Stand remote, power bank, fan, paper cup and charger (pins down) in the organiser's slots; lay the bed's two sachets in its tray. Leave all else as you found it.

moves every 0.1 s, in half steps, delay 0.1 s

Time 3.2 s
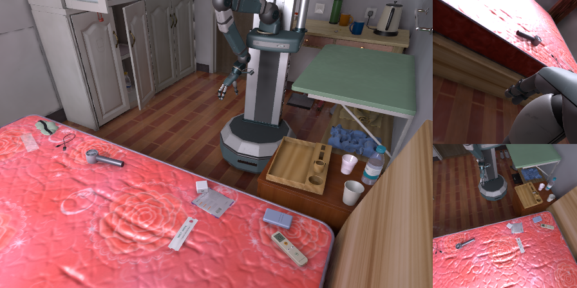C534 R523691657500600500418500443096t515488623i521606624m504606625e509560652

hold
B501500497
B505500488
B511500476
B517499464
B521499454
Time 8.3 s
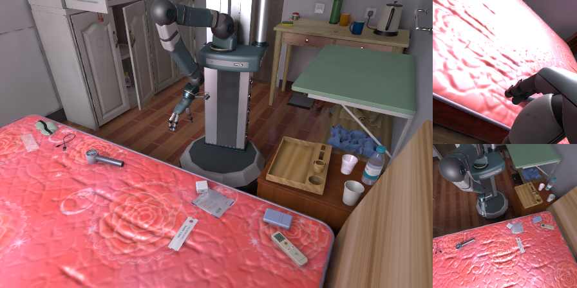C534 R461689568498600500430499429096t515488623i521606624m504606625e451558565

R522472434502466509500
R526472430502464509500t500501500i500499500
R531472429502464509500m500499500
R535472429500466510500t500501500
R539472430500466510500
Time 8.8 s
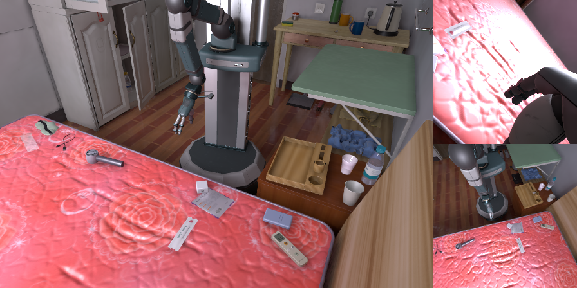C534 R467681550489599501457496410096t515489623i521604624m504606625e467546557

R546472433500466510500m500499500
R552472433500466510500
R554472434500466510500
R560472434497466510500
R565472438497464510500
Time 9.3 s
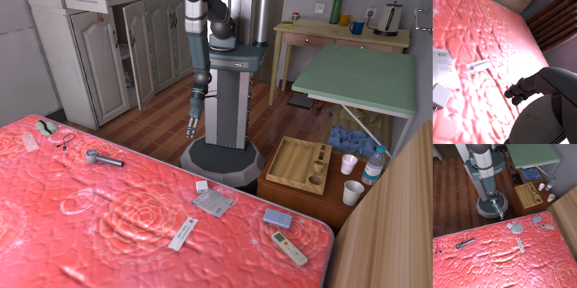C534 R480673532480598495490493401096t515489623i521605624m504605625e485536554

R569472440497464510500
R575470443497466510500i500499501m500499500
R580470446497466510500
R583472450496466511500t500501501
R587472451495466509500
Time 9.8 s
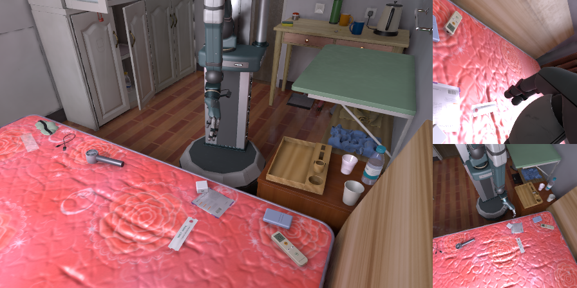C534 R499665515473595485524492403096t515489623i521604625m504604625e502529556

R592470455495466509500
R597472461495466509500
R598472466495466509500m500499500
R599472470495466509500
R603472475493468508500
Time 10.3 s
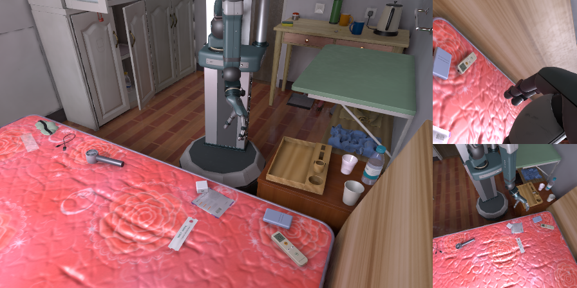C534 R524657504470591471555492417096t515490624i521604625m504604625e517524559

R605472481493468508500
R604474486493468508500i500499500
R603474492493470508500
R603474495493470508500
R604474499492470506500
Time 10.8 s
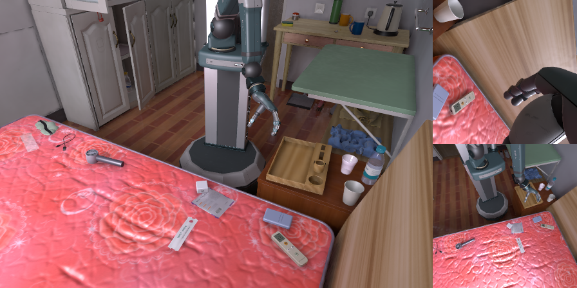C534 R552649499474587457578493438096t515490624i521602625m504603625e529522565

R606476505492470506500t500501500m500499500
R606476511492470506500
R605476513492472506500
R603476517491472505500
R603476523491472505500i500499500m500499500
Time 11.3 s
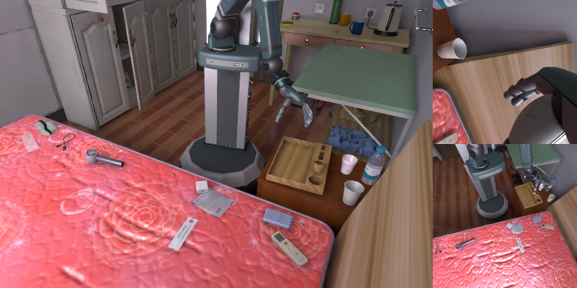C534 R580642500482581445592495462096t515491624i521602625m504603625e540521571

R601476527491474505500
R599476531492474503500
R600476536492474503500
R598476540491474505500t500501500
R593478543491474505500
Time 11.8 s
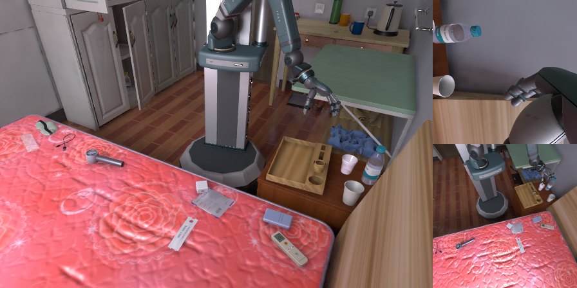C534 R607636507493576435599497487095t515492624i521601625m504602625e548520577

R589480544491476502500
R576482541494480502500
R557486534494484502500
R533492519
hold
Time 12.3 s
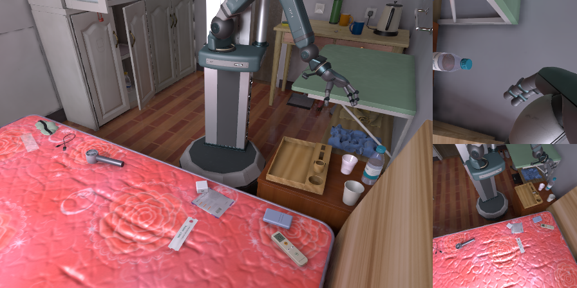C534 R627631517504571430600500506094t515493624i521601625m504602625e555521583

R502500503500500500500
hold
hold
hold
R500502500
R500508500e500508500
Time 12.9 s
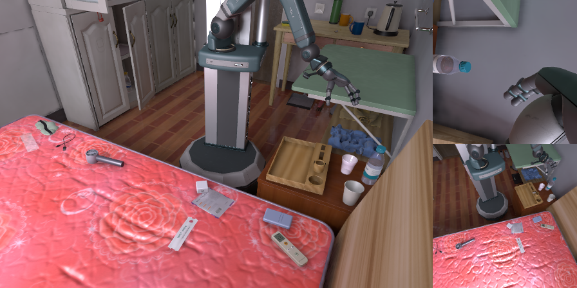C534 R628631517505571430600500506094t515493624i521601625m504602625e555521584

R500518500e500518500
R500528500e498528501
R500534500e498536501
R498542501e500542500
R498550501e503546498
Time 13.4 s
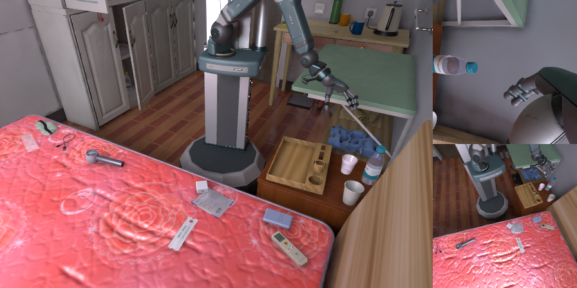C534 R628638517505571430600500506094t515493624i521601625m504602625e555527584

R500552500e505548496
R502544499e502544499
R500540500e500542500
R500540500e500542500
R500542500e500542500
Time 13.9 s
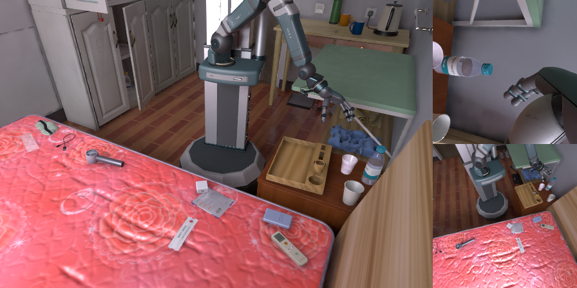C534 R628651517505571430600500506094t515493624i521601625m504602625e556539583

R500540500e498540501
R498540501e500540500
R500538500e500538500
R500536500e500538500
R500536500e498538501
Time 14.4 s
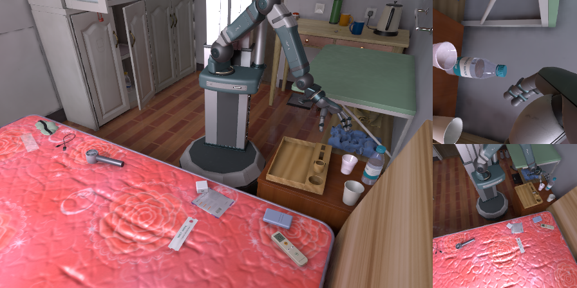C534 R628663517505571430600500506094t515493624i521601625m504602625e556551583

R500540500e500540500
R500542500e502542499
R500538500e500540500
R498538501e498538501
R498538501e498540501
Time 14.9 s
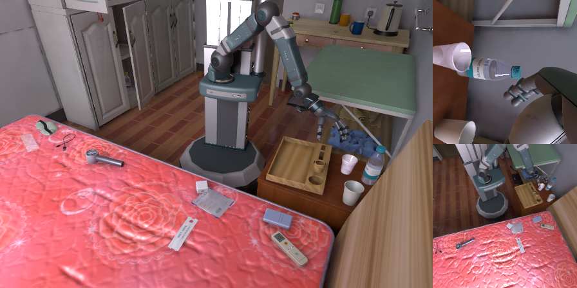C534 R628673517505571430600500506094t515493624i521601625m504602625e556562583

R500540500e500542500
R500542500e500542500
R500542500e500542500
R500542500e500542500
R500540500e500540500
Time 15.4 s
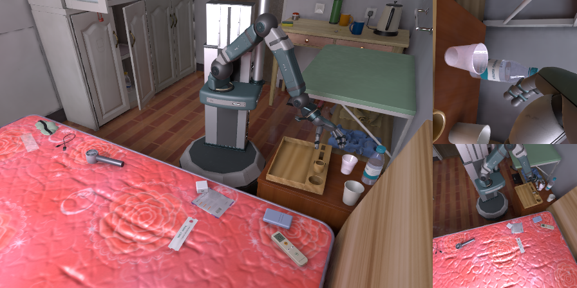C534 R628685517504571430600500506094t515493624i521601625m504602625e556573583

R500536500e498538501
R500528500e494534505
R500518500e495524504
hold
hold
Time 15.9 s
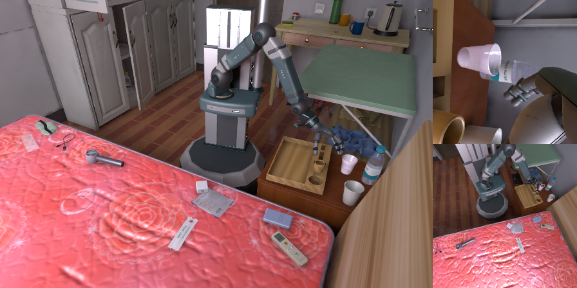C534 R628692517505571430600500506094t515493624i521601625m504602625e555583584

hold
hold
hold
R512504480500502500500
R525504454503504500500
R533506433506508501500
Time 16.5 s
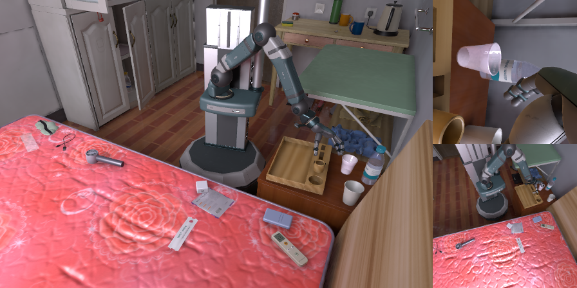C534 R629693516504571430600500506094t515492624i521601625m504602625e556584583

R539506420504510499500
R543506412504510499500
R540504409504510499500
R539506408504510499500
R535510413504508499500t500502500i500498500
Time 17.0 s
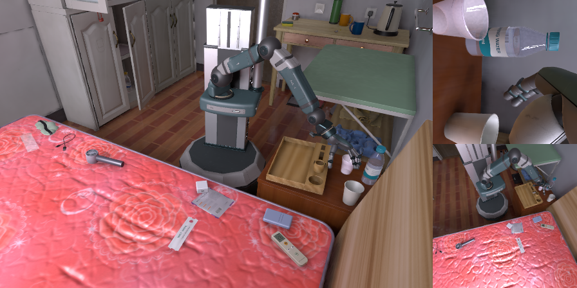C534 R639694494498575433600500497094t515492624i521601625m504602625e562597573

R526522430503506500500m500497500
R518536452502504499500t500504500i500496500m500495500
R510546477t500508501i500495501m500497500
R502548493t500503500i500497500m500496500
R500540500t500507501i500495501
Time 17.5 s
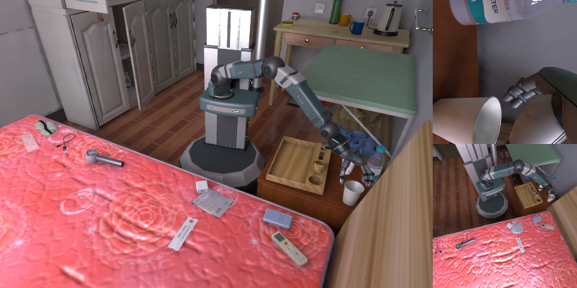C534 R646702478494577436600500492085t515497624i521597625m504598625e566614564

R500532500t500499500i500499500
R500518500500500500500i500501500
hold
hold
hold
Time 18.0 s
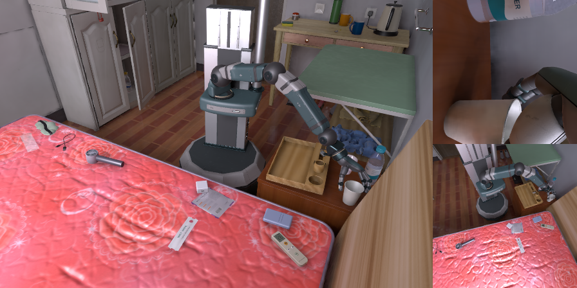C534 R646709477494576436600500492082t515499624i521595626m504596625e567619563

Rt500505500i500496500m500495500
hold
Ri500496500m500495500
Rt500504500i500496500m500495500
Rt500504500i500496500m500495500
Rt500504500i500496500m500495500
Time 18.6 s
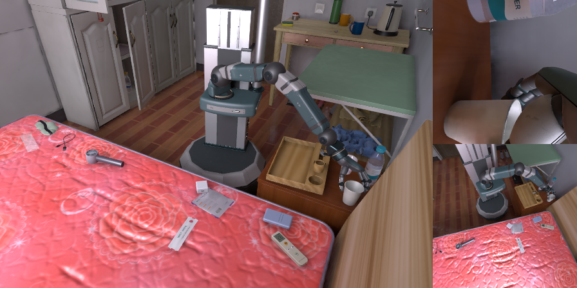C534 R646709477495576436600500492070t516505625i521590626m504588625e567619563

Rt500504500i500496500m500495500
Rt500499500i500496500m499500500
Ri500496500m500501500
Ri500496500
Ri500496500
Rt500502500i501500500m500499500
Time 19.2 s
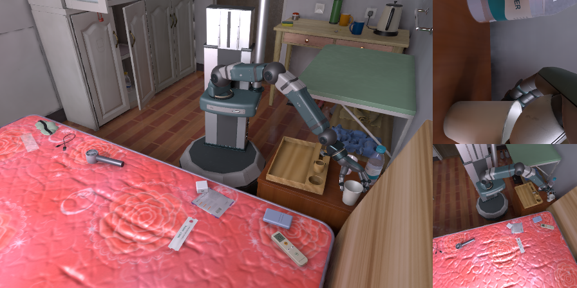C534 R646709477495576436600500492065t516505624i521583626m504587625e567619563

R500500500t500503500i500501500
hold
Ri500499500m500499500
hold
Ri500498500
R500488500
R500470500t500502500m500499500
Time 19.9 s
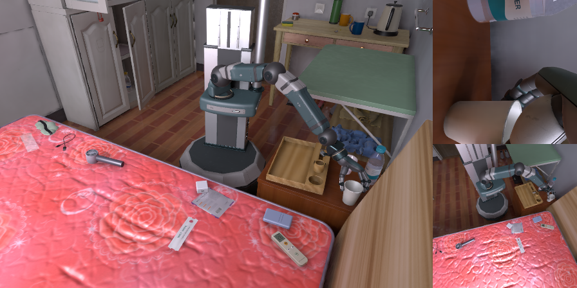C534 R646709477495576436600500492064t516506624i521584626m504586625e567619563

R494452505
R482440512
R465442523500502500500
R446450535m500499500
R432460544500504500500
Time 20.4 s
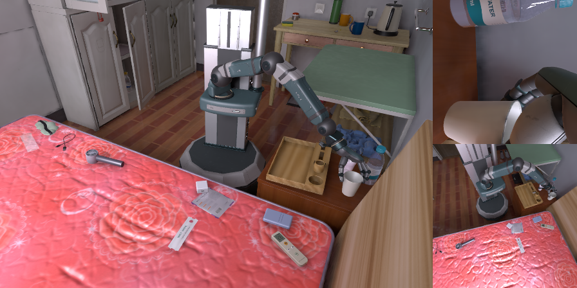C534 R642697480494576436600500491063t516506624i521583626m504585625e564607567

R426464549t500502500
R426468551501504502500i500498500
R426472551
R434492545501504502500
R447518537
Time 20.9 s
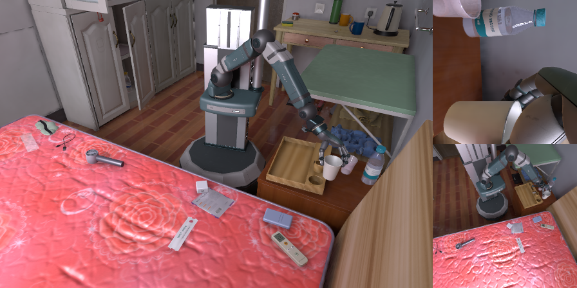C534 R622687494493576436599500489062t516507624i521583626m504585625e552586576

R466538522
R485546507
R496540501
hold
R500502500m500499500
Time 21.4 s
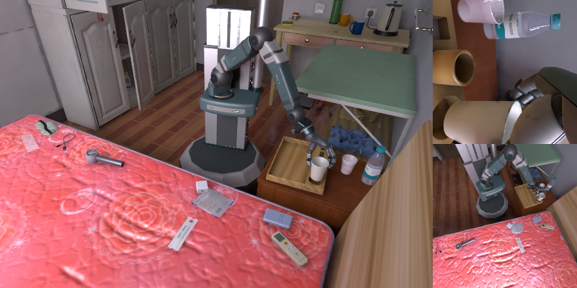C534 R615696499492577436599500488062t516507624i521583626m504585625e552586576

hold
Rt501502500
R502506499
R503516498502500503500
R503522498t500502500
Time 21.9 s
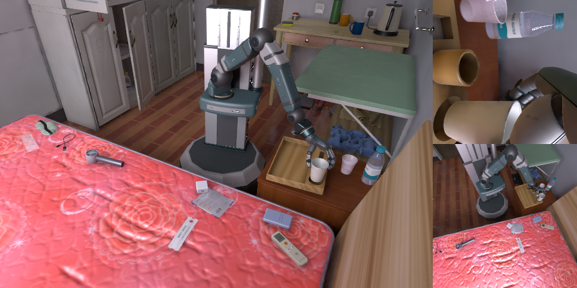C534 R615697499492577436599501488062t516507624i521583626m504584625e552586575

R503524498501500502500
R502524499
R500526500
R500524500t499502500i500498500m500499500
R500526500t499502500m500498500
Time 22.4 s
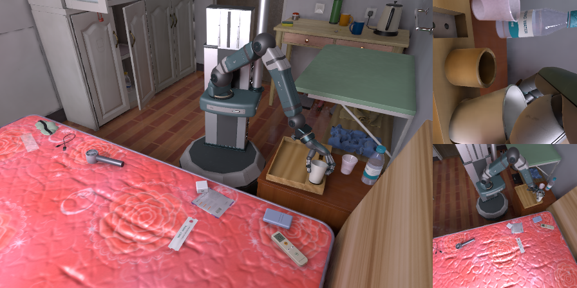C534 R615704499491577437599502488060t516508624i521582626m504584625e554590572

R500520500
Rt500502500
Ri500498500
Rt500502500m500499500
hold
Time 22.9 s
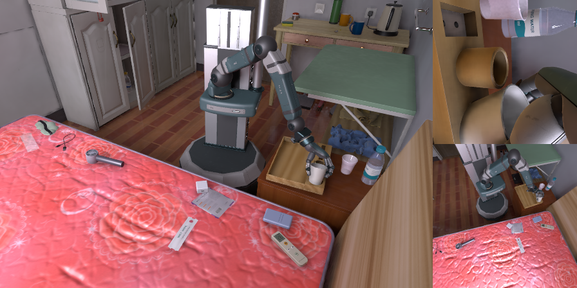C534 R615708499491577437599502488057t515510624i521581626m504582625e556593571

Rt500501500i500499500
Rt500499500i500501500m500501500
Rt500497500i500503500m500503500
Rt500495500i500505500m500505500
Rt500490500i500512500m500511500
Rt500489500i500514500m500513500
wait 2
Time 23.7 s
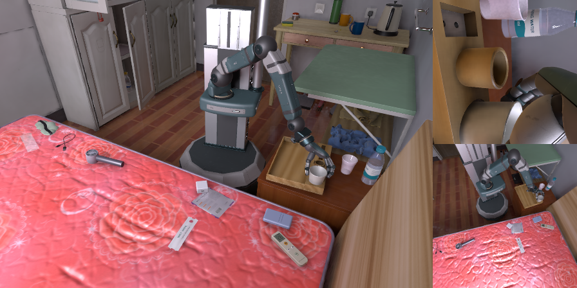C534 R615708499491577437599502488077t515500624i521593626m504592626e556593571

hold
hold
R500498500
R500490500
R498474501
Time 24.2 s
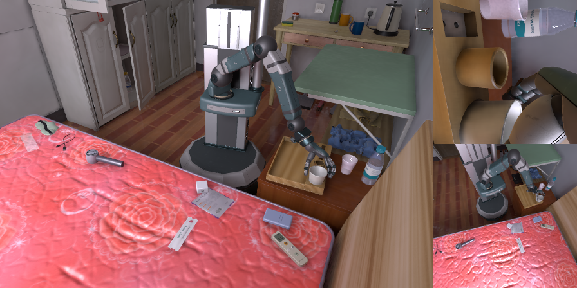C534 R615707499491577437599502488086t515496624i521597626m504597625e556593571

R497456502
R492446503
R481448508500502500500
R472454510
R469460512500502500500
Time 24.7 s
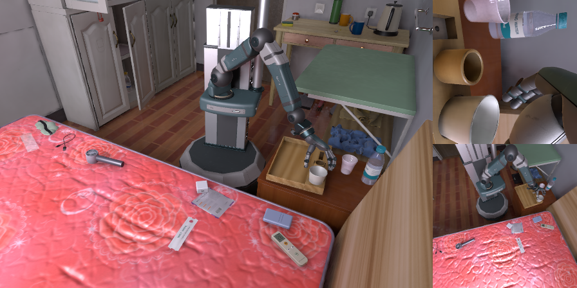C534 R613696500490577437599502487086t515496624i521597626m504597625e551585576

R476472509500502500500
R488488504
hold
hold
hold
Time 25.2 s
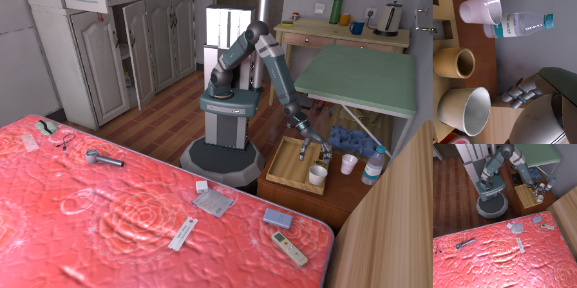C534 R608690502490577437599502486086t515496624i521597626m504597625e547580579

hold
hold
Rt500499500i499501500m500494499
Rt500497500i497504499m500473492
Rt500494499i495507498m501453471
Rt500493499i495507498m502456455
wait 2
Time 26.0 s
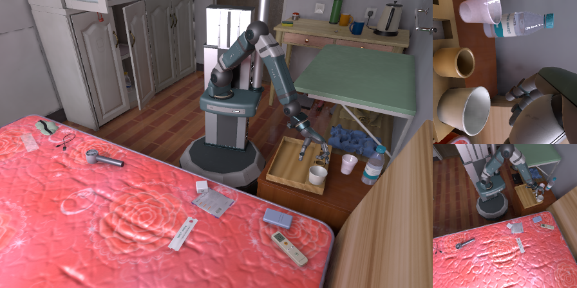C534 R608690502490577437599502486072t515490624i517604624m505551598e547580579

Rm500498493
Rm500500495
hold
R495502491503504498500i500499500
R489508473508512497500
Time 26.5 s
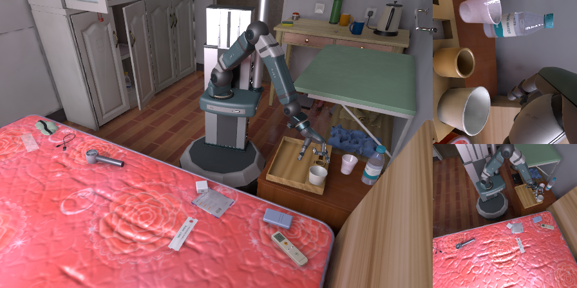C534 R608690502490577437599502486072t515488623i515606624m506544575e547580579

R481514454512520493500t500501500
R474518442514524492500
R468520434514528489500t500502501i500499501
R465520433516530488500
R462520433516530488500i500498501
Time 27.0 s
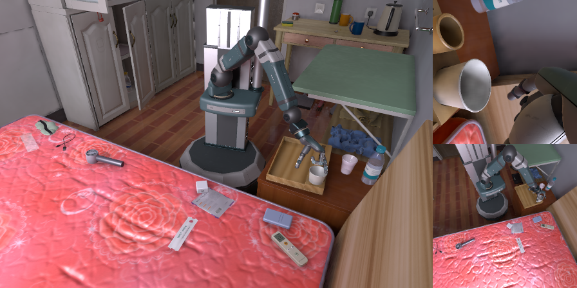C534 R603695489484584449594498467070t515489623i515605624m506544575e546585572

R459520433514530489500
R456520432514530489500t500502501i500498501
R455520434513530487500
R453520435511530488500t500505501i500497501m500500499
R452520436511530488500t500501500i500499500
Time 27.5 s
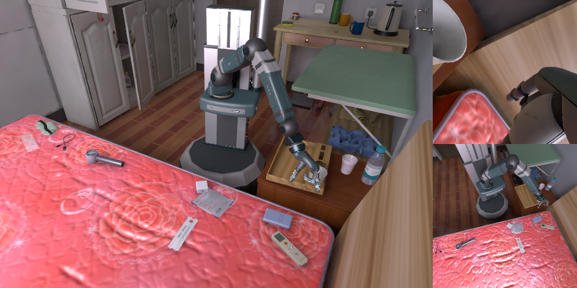C534 R592701472482593467580494441067t515491624i515602625m506544575e543594561

R447520437511530488500t500502501i500497501
R446520438511530488500t500507502i500491502m500500498
R444520440511530488500t500503501i500499500m501500500
R441522439510530487500t500512502i500489502m500500498
R440522441510532487500t500499500i500502500m500500501
